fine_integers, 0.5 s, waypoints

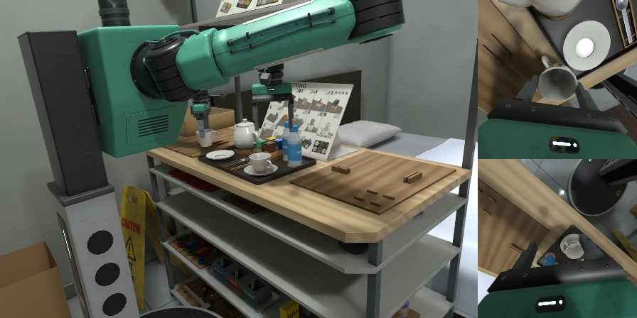R 387 -216 203, 0 0 -100, -73 68 0, 88. L 447 263 106, 0 0 -100, -74 -68 0, 75. Base. Camera -306 -942 427, 58 76 -30, 78 -63 -8
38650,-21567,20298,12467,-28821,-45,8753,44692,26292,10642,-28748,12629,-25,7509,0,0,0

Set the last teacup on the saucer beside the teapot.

38660,-21583,20295,12502,-28813,-65,8753,44917,20980,10380,-23832,20417,-40,6518,14,-1,0
